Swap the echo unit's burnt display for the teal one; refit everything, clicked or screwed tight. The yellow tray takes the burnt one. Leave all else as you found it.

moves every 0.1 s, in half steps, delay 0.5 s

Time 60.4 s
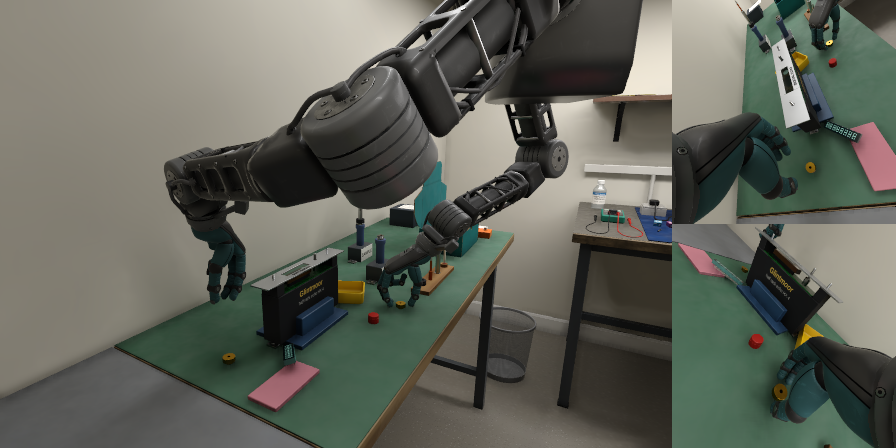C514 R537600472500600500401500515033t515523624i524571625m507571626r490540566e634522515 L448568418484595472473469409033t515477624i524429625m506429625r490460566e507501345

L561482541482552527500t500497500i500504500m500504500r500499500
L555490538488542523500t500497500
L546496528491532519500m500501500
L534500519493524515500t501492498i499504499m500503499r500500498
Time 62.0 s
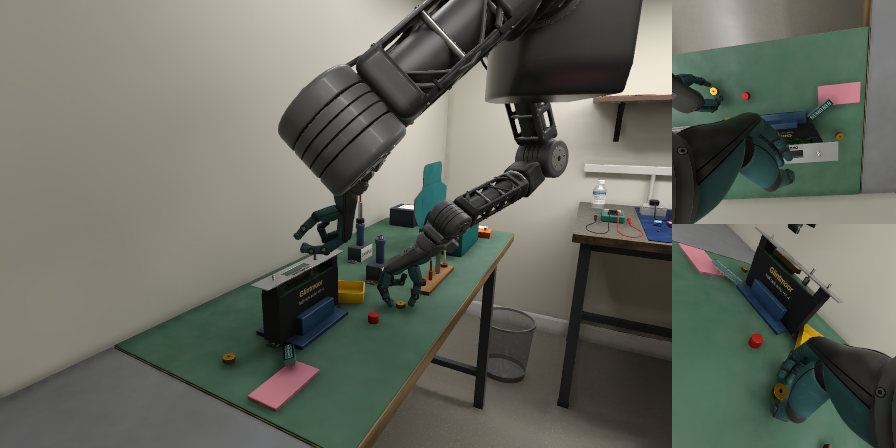C514 R537600472500600500401500515033t515523624i524571625m507571626r490540566e634521515 L485555444410542513457410497012t515467624i523440626m506440625r490460566e500499355

L510524505501518508500
L502512504500508504500
hold
hold
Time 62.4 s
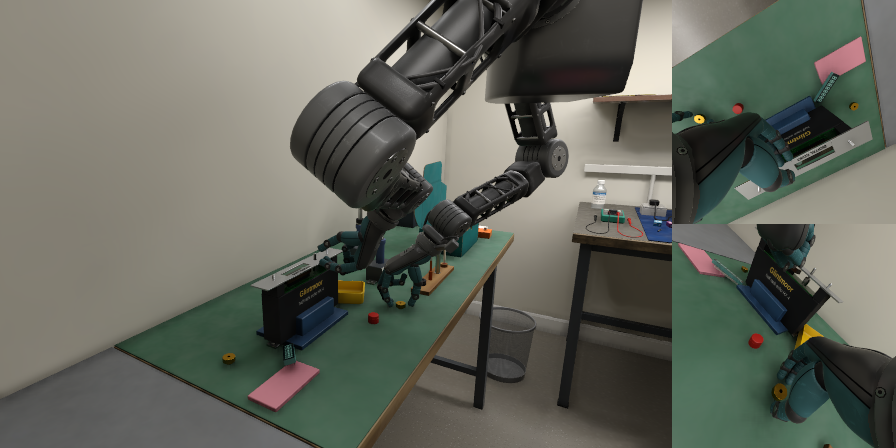C514 R537600472500600500401500515033t515523624i524571625m507571626r490540566e634521515 L494565451414521546480402508012t515467624i523439626m506440625r490460566e503503356

L500500500
hold
hold
L494500504
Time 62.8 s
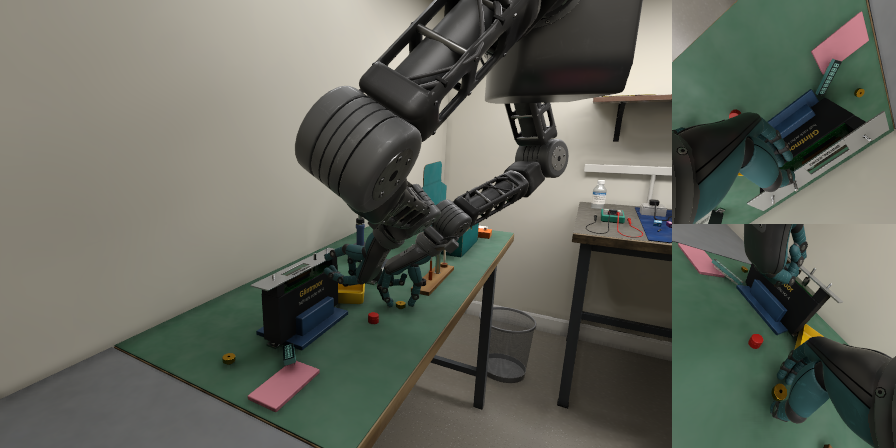C514 R537600472500600500401500515033t515523624i524571625m507571626r490540566e634521515 L496570453418515556487401509012t515467624i523439626m506440625r490460566e505504355

L489500509500498500500
L483500511500496500500
L483500511500496500500
L485500511
L485500511
L487500507
